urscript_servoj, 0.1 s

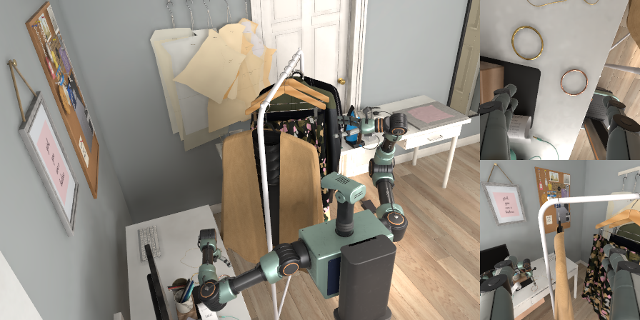R joints 100 23 109 -97 106 -63, 379 -146 756, 58 80 -14, 81 -59 0, 126, tips 0 -75 146, 12 74 147, -12 74 147. L joints 0 70 106 71 -96 114, 414 486 92, 0 0 -100, 17 -99 0, 126, tips 0 75 145, 12 -74 147, -12 -74 147. Torso joints 628. Camera -905 595 1545, 83 -19 -53, -28 -95 -10
servoj([1.7383, 0.3996, 1.8983, -1.6909, 1.8567, -1.0966]) # right
rq_move(0) # right
set_thumb([0.000, -0.075, 0.146]) # right
set_index([0.012, 0.074, 0.147]) # right
set_middle([-0.012, 0.074, 0.147]) # right
servoj([0.0077, 1.2146, 1.8422, 1.2324, -1.6731, 1.9981]) # left
rq_move(0) # left
set_thumb([0.000, 0.075, 0.145]) # left
set_index([0.012, -0.074, 0.147]) # left
set_middle([-0.012, -0.074, 0.147]) # left
set_torso([0.628])

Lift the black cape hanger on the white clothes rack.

servoj([1.7608, 0.3881, 1.8706, -1.7012, 1.8673, -1.1050]) # right
servoj([0.0165, 1.2315, 1.8470, 1.2515, -1.6787, 2.0044]) # left
set_torso([0.602])
